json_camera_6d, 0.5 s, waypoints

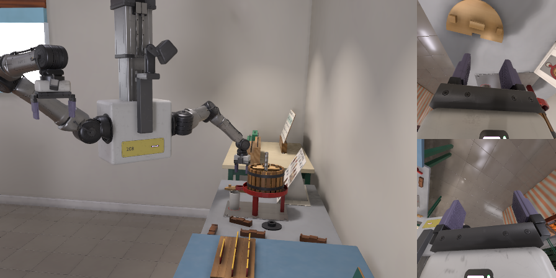R -478 -77 1148, -2 98 18, -81 9 -57, 94. L 212 202 2350, -2 99 17, 93 8 -36, 58. Base. Camera 749, 2 -98 -18
{"right": {"position": [-0.478, -0.077, 1.148], "rotation": [0.581, 0.152, -0.799, -0.813, 0.088, -0.575], "gripper": 0.094}, "left": {"position": [0.212, 0.202, 2.350], "rotation": [0.371, -0.151, 0.916, 0.929, 0.079, -0.363], "gripper": 0.058}, "base": [0.000, 0.000, 0.000]}

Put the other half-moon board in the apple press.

{"right": {"position": [-0.478, -0.077, 1.148], "rotation": [0.581, 0.153, -0.799, -0.813, 0.087, -0.575], "gripper": 0.094}, "left": {"position": [0.197, 0.269, 2.410], "rotation": [0.416, -0.155, 0.896, 0.909, 0.092, -0.406], "gripper": 0.058}, "base": [0.000, 0.000, 0.000]}
